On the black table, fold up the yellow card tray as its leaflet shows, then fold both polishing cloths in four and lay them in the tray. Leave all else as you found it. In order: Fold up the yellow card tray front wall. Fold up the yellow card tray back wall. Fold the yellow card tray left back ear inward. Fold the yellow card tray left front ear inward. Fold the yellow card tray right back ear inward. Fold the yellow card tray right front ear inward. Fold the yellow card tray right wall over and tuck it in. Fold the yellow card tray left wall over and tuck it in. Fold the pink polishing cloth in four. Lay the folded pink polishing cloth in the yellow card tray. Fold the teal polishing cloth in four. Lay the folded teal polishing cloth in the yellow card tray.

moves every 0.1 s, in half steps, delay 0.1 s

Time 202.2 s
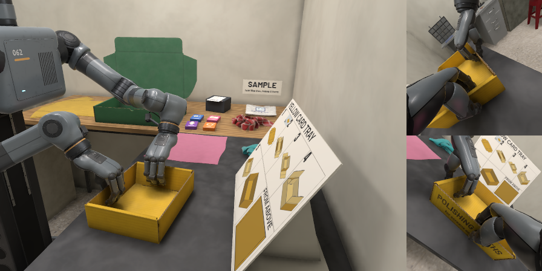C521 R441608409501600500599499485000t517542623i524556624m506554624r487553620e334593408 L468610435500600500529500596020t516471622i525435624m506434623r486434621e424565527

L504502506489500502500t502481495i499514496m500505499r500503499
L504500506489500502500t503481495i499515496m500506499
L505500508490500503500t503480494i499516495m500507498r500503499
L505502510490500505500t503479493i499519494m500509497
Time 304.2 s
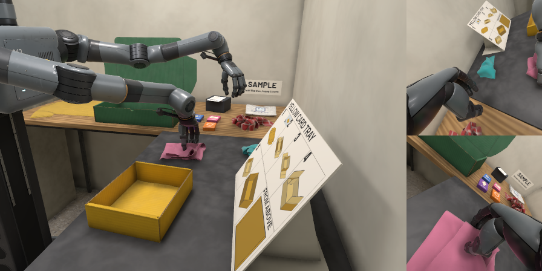C521 R485612508499600496519504598036t517520624i526573624m506572624r485573621e420538428 L531569545500600500437500578031t516477623i526429624m506429625r485429621e431532565

R498504495t500504500i500496500m500495500r500496500
R498504495t500504500i500496500m500495500r500496500
R498504495i500496500m500495500r500496500
R498504495t500504500i500496500m500495500r500496500
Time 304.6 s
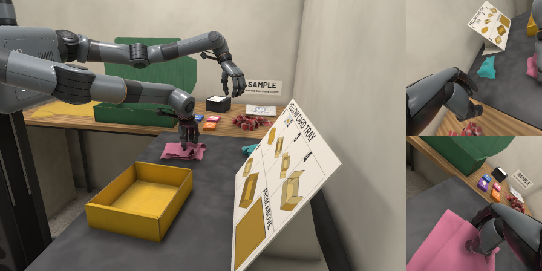C521 R484612506499600496519504598027t517524623i525569624m506566625r485569621e420538426 L531569545500600500437500578031t516477623i526429624m506429625r485429621e431532565

R500504496i500496500m500495500r500496500 L500500500
R500504494t500504500i500496500m500495500r500496500
R498504493t500504500i500495500m500495500r500496500
R498504493t500504500i500495500m500495500r500496500
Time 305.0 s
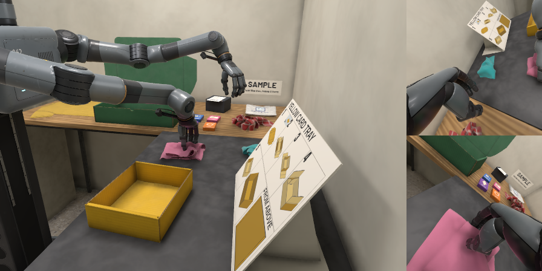C521 R484612505499600496519504598017t517528623i525564625m506560625r486564621e420538425 L531569545500600500437500578031t516477623i526429624m506429625r485429621e431532565

R498506493t500504500i500495500m500495500r500496500
Rt500504500i500495500m500494500r500496500
Ri499495500m500494500r500496500
Rt500504500i499494500m500493499r500496500
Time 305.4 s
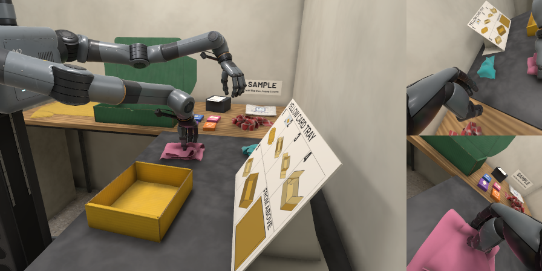C521 R484612505500600496519504598009t517531624i525558625m506555626r486559621e420538424 L531569545500600500437500578031t516477623i526429624m506429625r485429621e431532565

R501506498t500505500i499494500m500493499r500495500
Rt500501500i499493500m500498499r500495500
Ri499492499r500495500
Rt500506498i500495498m500496498r501493500
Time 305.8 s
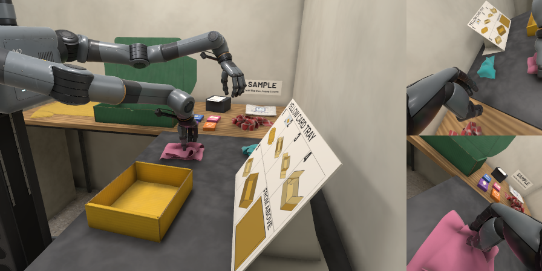C521 R484612505499600496519504598006t517531624i524554626m506553626r487554621e420538424 L531569545500600500437500578031t516477623i526429624m506429625r485429621e431532565

Rt501511497i500494497m500494498
Rt501515496i500494497m500494498 L501500498
Rt501516496i500494497m500494497
hold
Rm500494497
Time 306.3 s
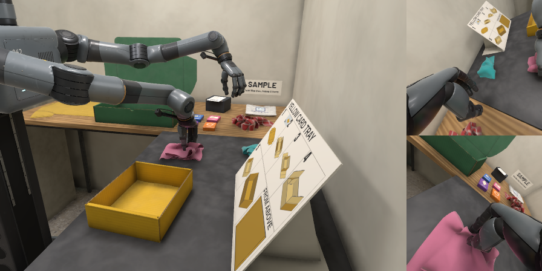C521 R484612505500600496519504598002t517532624i524550625m506551626r487549621e420538424 L531569545500600500437500578031t516477623i526429624m506429625r485429621e431532565

Rt501517495m500493497
Ri499494497
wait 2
R499504497
R499502497 L502500501
R500498496
R500492494 L500500500
R499484491502500501500
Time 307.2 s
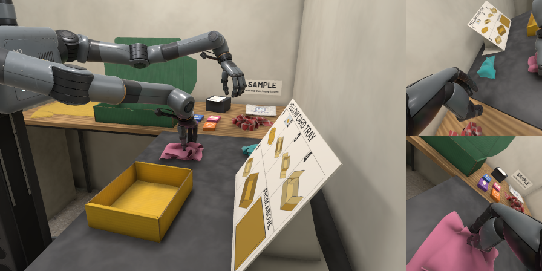C521 R484611504499600496519504598001t517532624i524549624m506550625r487549621e420538423 L532569545500600500437500578031t516477623i526429624m506429625r485429621e431532565

R497478490 L500500500500498500500
R497472490503498499500
R498468489504500500500e502482473
R496468488504500500500e504476474
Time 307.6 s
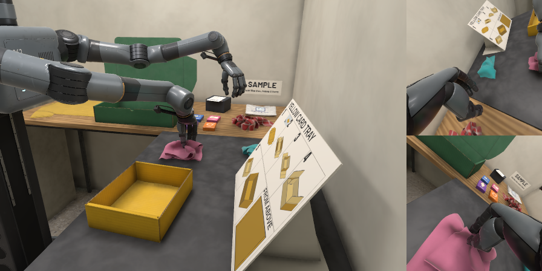C521 R484606502500600498518502598001t517532624i524549624m506550625r487548621e421535418 L532569545500600500436500577031t516477623i526429624m506429625r485429621e431533565

R497468486e501482475
R498470489502500501500e498488478
R499476491502500501500e500492487
R498486495
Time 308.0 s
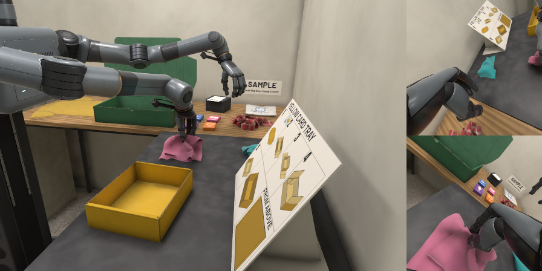C521 R483600500500600499518501598001t517532624i524549624m506550625r487548621e421532414 L532569545500600500436500577031t516477623i526429624m506429625r485429621e431533565

R499496497
hold
hold
hold
R498474493
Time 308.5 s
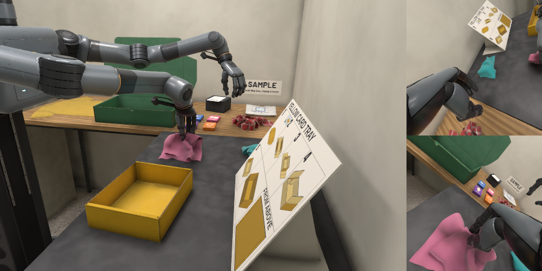C521 R483599499500600500518500598001t517532624i524549624m506550625r487548621e421531413 L532569545500600500436500577031t516477623i526429624m506429625r485429621e431532565

R497448486
R497436480
R495438474
R494442470502500501500e493468463
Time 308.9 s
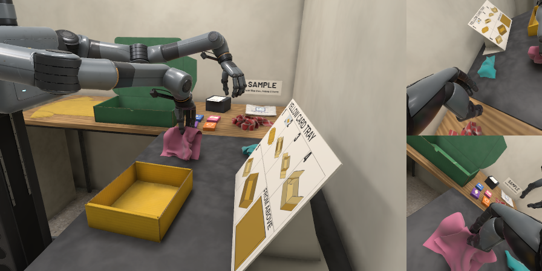C521 R482588496500600500518500598001t517532624i524549624m506550625r487548621e420526407 L532569545500600500436500577031t516477623i526429624m506429625r485429621e431532565

R494446466e494468466 L501500498
R493450461 Le499496502
R491450456499502502500
R490450452 L499496502
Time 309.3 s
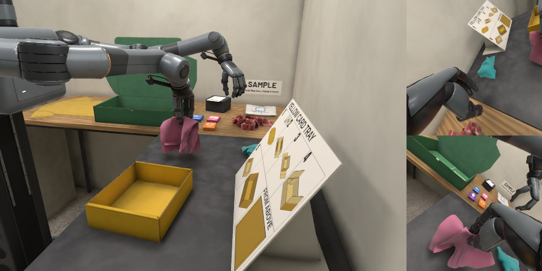C521 R481577488500600500518500598001t517532624i524549624m506550625r487548621e418519398 L532569545500600500436500577031t516477623i526429624m506429625r485429621e431532565

R488454446 L497500501
R488460440
R489468438500502500500
R489480438
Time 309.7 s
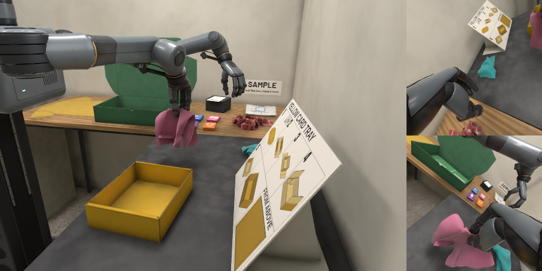C521 R478568476500600500519500598001t517532624i524549624m506550625r487548621e412516388 L532569545500600500436500577031t516477623i526429624m506429625r485429621e431532565

R487490437
R485496437499502502500
R485496437e470492461
R486496435500504500500e466492459
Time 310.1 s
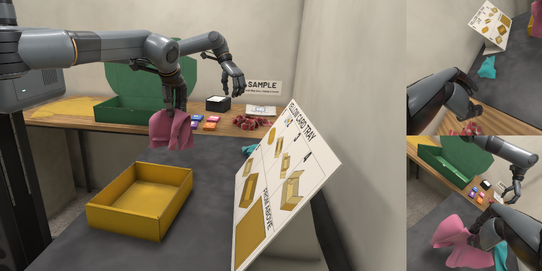C521 R476566463500600500521500598001t517532624i524549624m506550625r487548621e406515379 L532569545500600500436500577031t516477623i526429624m506429625r485429621e431532565

R486496435e464494461
R486498435499502502500e466494466
R486498435499502502500
R486498435
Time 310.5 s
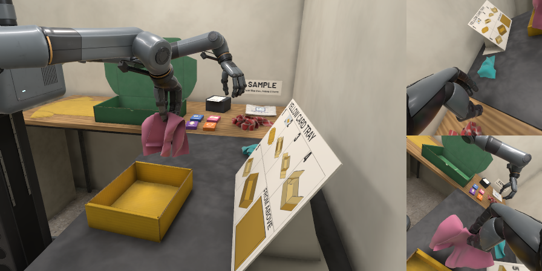C521 R473565449500600500523500597001t517532624i524549624m506550625r487548621e398514371 L532569545500600500436500577031t516477623i526429624m506429625r485429621e431532565

R485500437500502500500
R486500439500504500500
R490500441
R490502443499504502500
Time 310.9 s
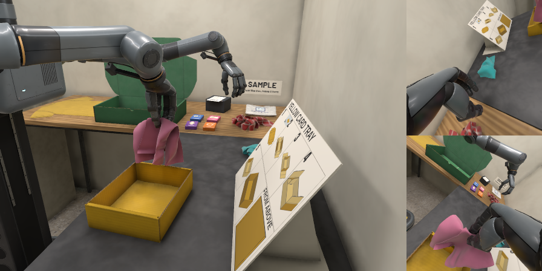C521 R470565435501600500525500597001t517532624i524549624m506550625r487548621e390514365 L532569545500600500436500577031t516477623i526429624m506429625r485429621e431532565

R491504445499504502500e470492482
R490506447500504500500e471488485
R492506448500504500500e473494486
R492508452499504502500
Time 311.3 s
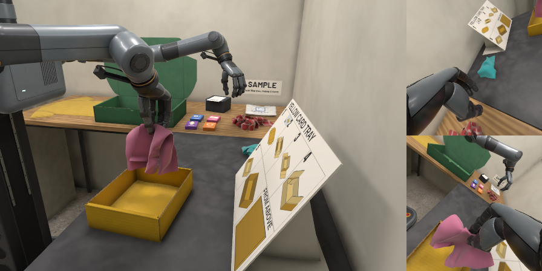C521 R468566424500600500528500596001t516532624i524549624m506550625r487548621e384512361 L532569545500600500436500577031t516477623i526429624m506429625r485429621e431532565

R494510453499504502500
R491514456500504500500
R493510457500504500500
R493510461500504500500
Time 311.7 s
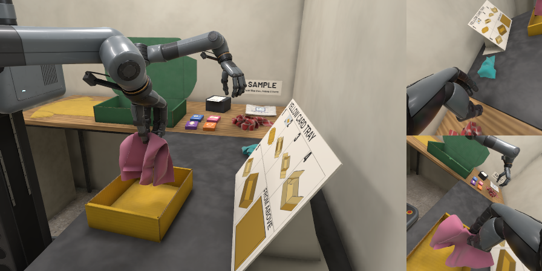C521 R466568414500600500531500595001t516532624i524549624m506550625r487548621e379513359 L532569545500600500436500577031t516477623i526429624m506429625r485429621e431532565

R496508464
R497506480
hold
R500500500
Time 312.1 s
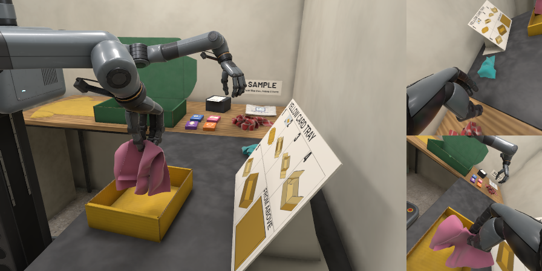C521 R465570408500600500532500595001t516532624i524549624m506550625r487548621e377513358 L532569545500600500436500577031t516477623i526429624m506429625r485429621e431532565

hold
hold
hold
hold
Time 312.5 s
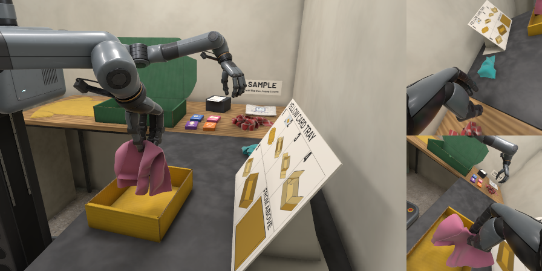C521 R466570408500600500532500595001t516532624i524549624m506550625r487548621e377513358 L532569545500600500436500577031t516477623i526429624m506429625r485429621e431532565

hold
hold
hold
hold
